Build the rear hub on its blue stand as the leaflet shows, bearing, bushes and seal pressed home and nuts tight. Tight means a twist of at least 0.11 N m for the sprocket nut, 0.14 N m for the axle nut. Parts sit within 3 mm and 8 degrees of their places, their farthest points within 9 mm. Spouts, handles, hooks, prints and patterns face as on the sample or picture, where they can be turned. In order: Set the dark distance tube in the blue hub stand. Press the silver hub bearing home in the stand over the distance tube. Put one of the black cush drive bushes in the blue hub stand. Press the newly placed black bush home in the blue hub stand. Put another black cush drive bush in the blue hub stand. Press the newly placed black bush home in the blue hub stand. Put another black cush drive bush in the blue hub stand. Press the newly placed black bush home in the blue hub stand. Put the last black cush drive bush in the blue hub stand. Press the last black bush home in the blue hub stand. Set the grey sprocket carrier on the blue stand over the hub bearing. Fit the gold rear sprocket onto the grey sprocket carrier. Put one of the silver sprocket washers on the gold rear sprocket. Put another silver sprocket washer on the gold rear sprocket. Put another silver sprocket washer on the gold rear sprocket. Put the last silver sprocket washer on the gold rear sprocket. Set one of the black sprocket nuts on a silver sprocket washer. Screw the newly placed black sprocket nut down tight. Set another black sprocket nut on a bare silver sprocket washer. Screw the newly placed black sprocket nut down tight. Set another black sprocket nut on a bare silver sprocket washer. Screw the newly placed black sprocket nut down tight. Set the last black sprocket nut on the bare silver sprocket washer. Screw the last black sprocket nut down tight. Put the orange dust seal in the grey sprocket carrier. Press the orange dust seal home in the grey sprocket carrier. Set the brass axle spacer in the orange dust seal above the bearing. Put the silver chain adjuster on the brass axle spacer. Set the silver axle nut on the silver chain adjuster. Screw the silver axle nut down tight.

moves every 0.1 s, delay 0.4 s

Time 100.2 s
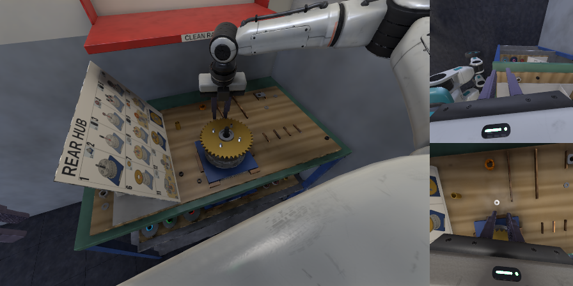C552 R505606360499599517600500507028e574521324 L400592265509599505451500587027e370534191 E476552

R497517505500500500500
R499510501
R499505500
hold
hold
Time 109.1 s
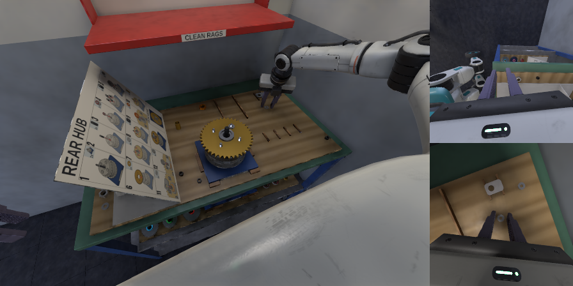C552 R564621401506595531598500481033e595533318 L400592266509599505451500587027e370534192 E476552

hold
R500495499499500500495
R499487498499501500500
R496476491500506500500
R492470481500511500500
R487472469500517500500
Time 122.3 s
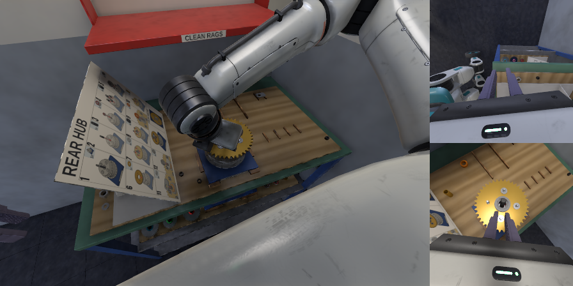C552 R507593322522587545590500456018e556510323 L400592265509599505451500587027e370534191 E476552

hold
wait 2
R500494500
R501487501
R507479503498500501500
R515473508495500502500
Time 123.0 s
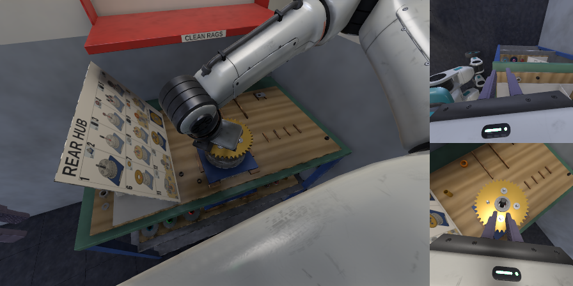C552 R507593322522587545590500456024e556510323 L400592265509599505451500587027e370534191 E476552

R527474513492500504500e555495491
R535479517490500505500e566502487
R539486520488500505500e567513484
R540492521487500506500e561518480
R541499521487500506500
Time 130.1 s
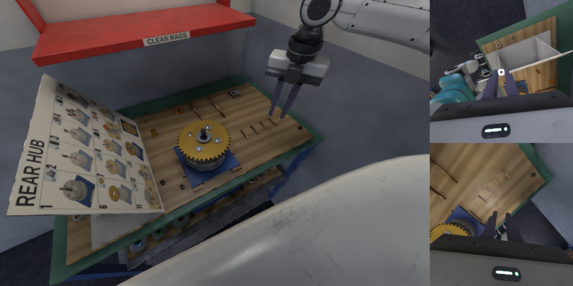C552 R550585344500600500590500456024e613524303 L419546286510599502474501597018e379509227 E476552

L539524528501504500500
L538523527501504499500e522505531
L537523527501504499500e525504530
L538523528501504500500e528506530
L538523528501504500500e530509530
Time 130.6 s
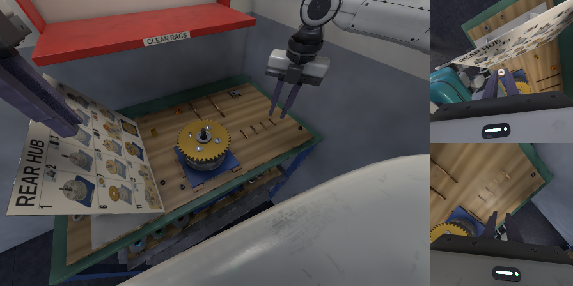C552 R550585344500600500590500456024e613524303 L441555302510600501483500599018e390509247 E476552

L538523528501504499500e532510528
L538523527501504499500e534511526
L537523527501504500500e536517525
L534524525501504500500e536517522
L529526521501503500500
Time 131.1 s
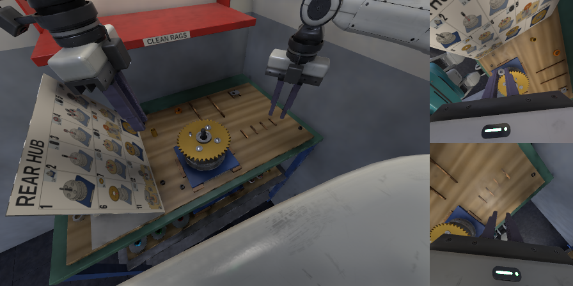C552 R550585344500600500590500456024e613524303 L462568317510599500491501600018e407513264 E476552

L518526514501502500500
L508525507
L502519503
L500512501
L500505500
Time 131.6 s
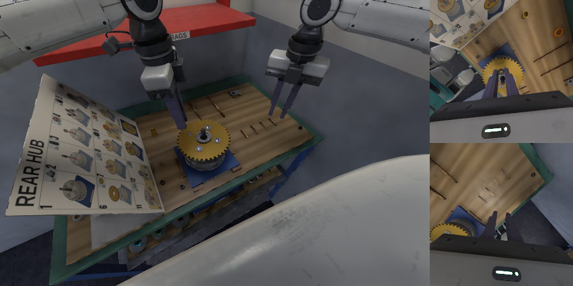C552 R550585344500600500590500456024e613524303 L481582330510599500498501600018e425521275 E476552

hold
hold
hold
hold
L499502500
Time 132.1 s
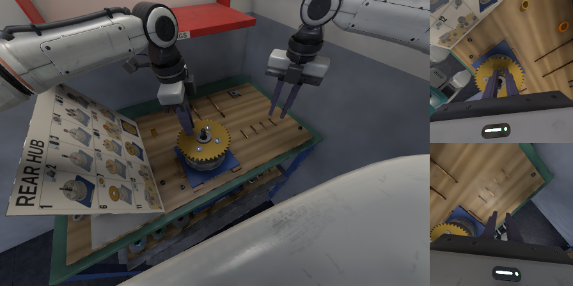C552 R550585344500600500590500456024e613524303 L482589331510599500498500600018e425525275 E476552

L499504500
L500507500
L500508500
L500508500
L500506500
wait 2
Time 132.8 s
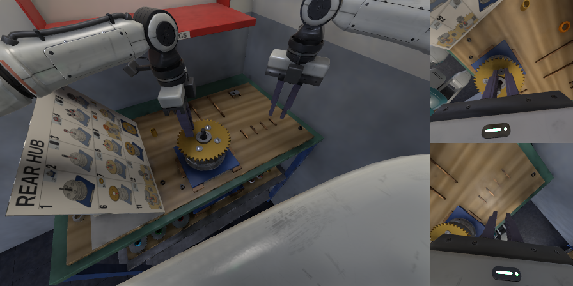C552 R550585344500600500590500456024e613524303 L482592331510599500498500600018e425526275 E476552

hold
L500500500500500500510
L500500500500500500506
hold
hold
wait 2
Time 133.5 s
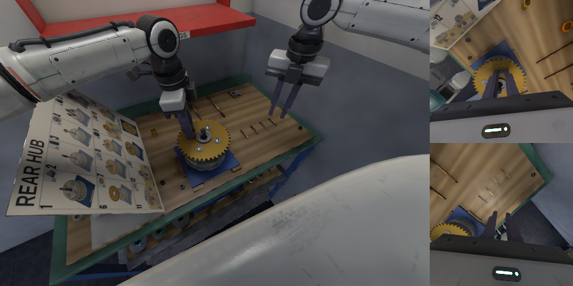C552 R550585344500600500590500456024e613524303 L482594331510599500498500600018e425527275 E476552

hold
hold
L500494500
L499485500
L498473499e499483497
L494464497500499500500e497478496
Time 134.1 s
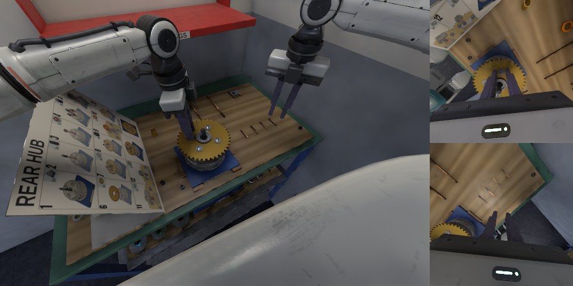C552 R550585344500600500590500456024e613524303 L482594331510599500498500600024e425527275 E476552

L482463492500496500500e485480491
L470466486500493500500e472483485
L462470482499490499500e465484480
L458474480499489500500
L457475480499489500500
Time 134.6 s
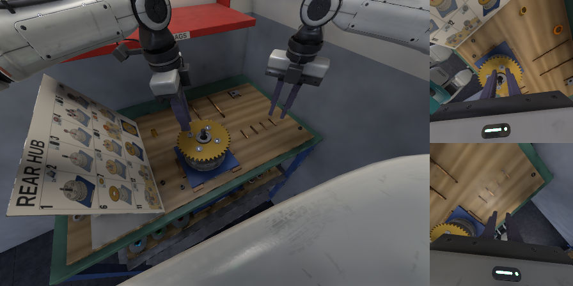C552 R550585344500600500590500456024e613524303 L480581330510599501496500600024e424521274 E476552

L457475480499490500500
L457475480499490500500
L457475480500489500500e473490472
L457475480500489501500e476489471
L457476479499490501500e479491471
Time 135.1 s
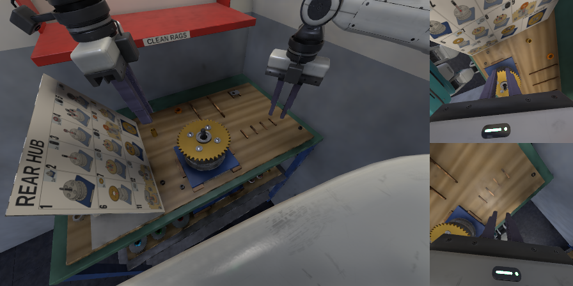C552 R550585344500600500590500456024e613524303 L455563319511599503475500597024e402512260 E476552

L457476480499490500500e482494473
L456476481499490500500e483496472
L454481480499491500500e484496471
L453489480499493500500e485494468
L452501480500495501500e484501467
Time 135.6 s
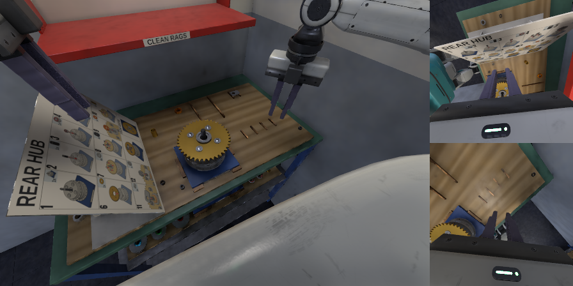C552 R550585344500600500590500456024e613524303 L431549307510599505456500590024e388507243 E476552

L454512482500498501500e484511471
L460527486e485518476
L468539491e487520481
L480547497e490521487
L490551502e493520493
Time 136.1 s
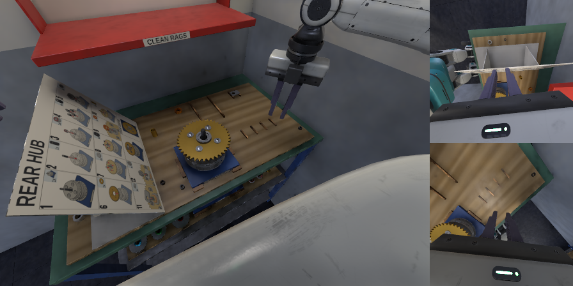C552 R550585344500600500590500456024e613524303 L405546297509599506446500584024e379508226 E476552

L494553504e494520494
L495553504e495520496
L495553503e496520497
L495553504e498518501
L495553504e498518500
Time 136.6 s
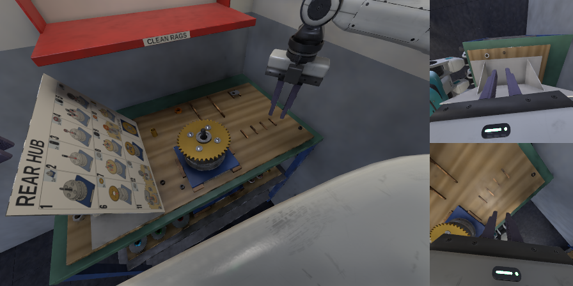C552 R550585344500600500590500456024e613524303 L395569295509599505446500584024e374517220 E476552

L495551504e499516502
L495547503
L497542503
L499534502
L499526500
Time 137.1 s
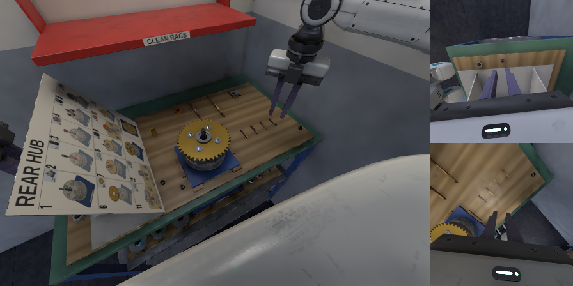C552 R550585344500600500590500456024e613524303 L392602297509599505446501584024e372530220 E476552

L499517500
L500511500
L500505500
hold
L500500500
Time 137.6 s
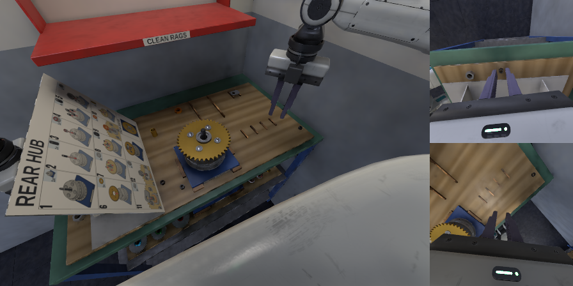C552 R550585344500600500590500456024e613524303 L391619298509599505446500584024e372536222 E476552

hold
hold
L500500500500500500476
hold
hold
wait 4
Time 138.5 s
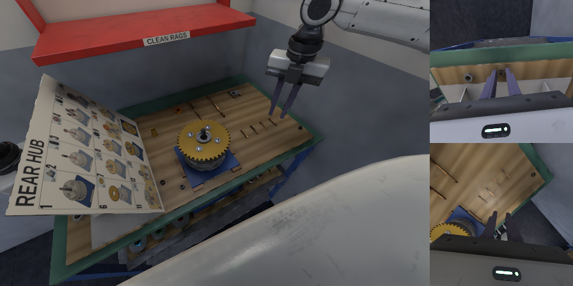C552 R550585344500600500590500456024e613524303 L391621298509599506446500584024e373537222 E476552

hold
L500493500
L500484500
L500472500
Re500500500 L501461499e499484496
L503452498e500479497
L505448497
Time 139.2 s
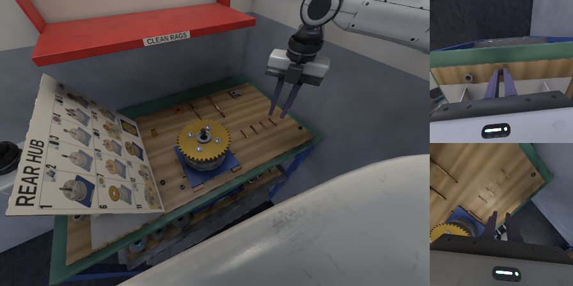C552 R550585344500600500590500456024e613524303 L391618298509599506446500584013e372536221 E476552

L506447496
L505446496
L505446496
L506446496
L506446496e505478504
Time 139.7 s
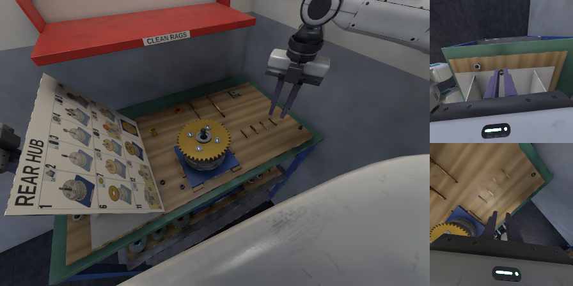C552 R550584344500600500590500456024e613524303 L392594297509599506446499584013e372526219 E476552

L507447497e507475507
L514450498
L523454499
L535464502500499500500
L545476505500497500500
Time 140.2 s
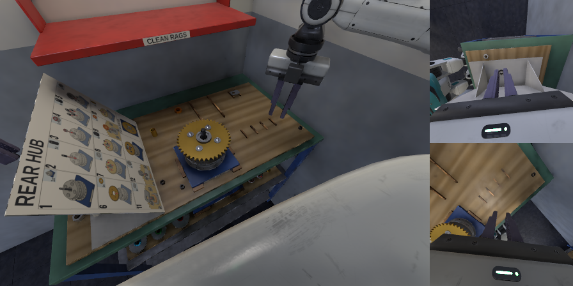C552 R550585344500600500590500456024e613524303 L395564295509599506446500584013e375515220 E476552

L550489508500490500500e514483519
L551499510500481499500e515484518
L546507510500472499500e514487517
L540513510500467499500e513489516
L535516510500465499500e514490516
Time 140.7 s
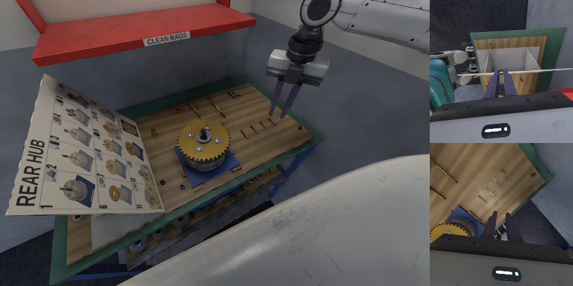C552 R550585344500600500590500456024e613524303 L411544295508599506444500583013e379507227 E476552

L533517511500464499500e516490517
L533516511501463499500
L533516510501463500500
L532517510500464500500
L532517511500464499500e527490521
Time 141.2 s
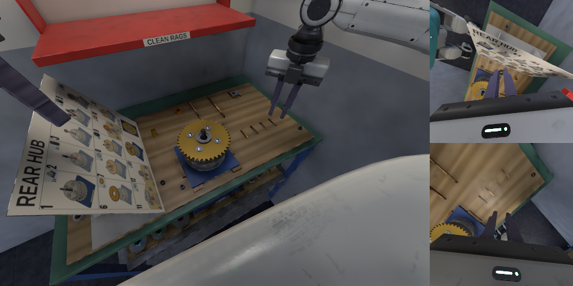C552 R550585344500600500590500456024e613524303 L437550301503600509407500537013e390498239 E476552

L533516511501464499500e530489520
L533516510501464499500e532491520
L533516510500464499500e534494520
L532516510500464499500e536496520
L532516510501464500500
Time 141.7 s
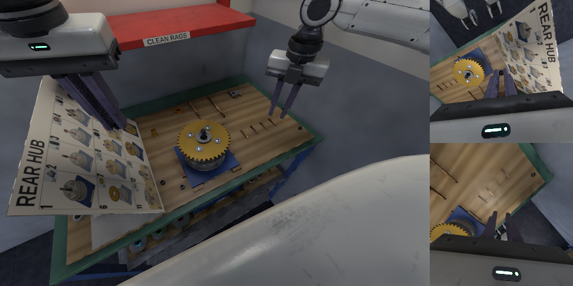C552 R550585344500600500590500456024e613524303 L455559307496599509405499468013e404492251 E476552

L533516510501464500500
L533517511500464500500
L531518511500465500500
L528523508501469499500e532508512
L523527506501475499500
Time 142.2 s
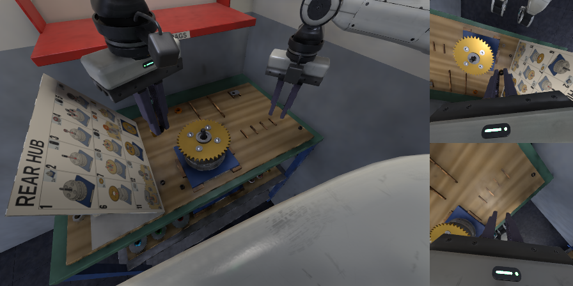C552 R550585344500600500590500456024e613524303 L473568313491599505448500415013e425491262 E476552

L513528505501485500500
L505526502501494500500
L501519500
L500512500
L500505500
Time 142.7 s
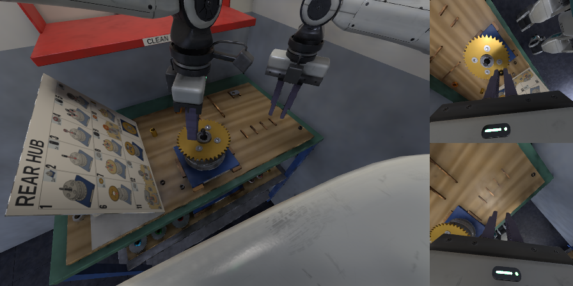C552 R550585344500600500590500456024e613524303 L489581317489599499502499400013e442497269 E476552

L500501500
hold
hold
L500500500
hold
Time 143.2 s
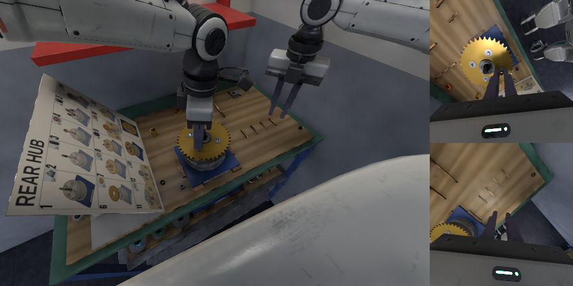C552 R550585344500600500590500456024e613524303 L489588317489599500505500400013e442499271 E476552

hold
L501503500
L501506500
L501507500
L501507500
L500504500
hold
L500501500
hold
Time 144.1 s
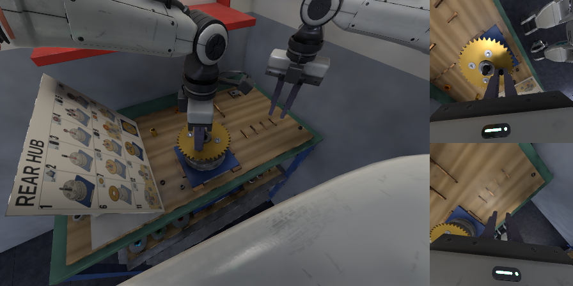C552 R550585344500600500590500456024e613524303 L490591317490599500505500400013e442501271 E476552

L500501500500500500513
hold
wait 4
L500500500500500499500
L500499500500500496500
L500499500500500494500
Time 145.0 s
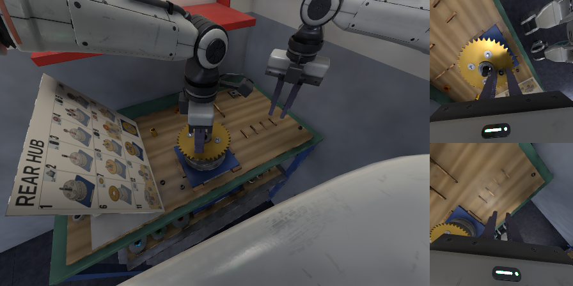C552 R550585344500600500590500456024e613524303 L489591317489599500505500400026e442501271 E476552

L500499500500500493500
L500499500500500494500e488498497
hold
L500500500500500499500
hold
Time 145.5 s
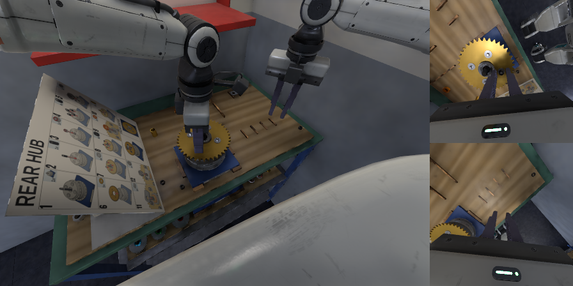C552 R550585344500600500590500456024e613524303 L490591317496600500505500400026e439501271 E476552

L500500500500500500474
hold
hold
hold
hold
hold
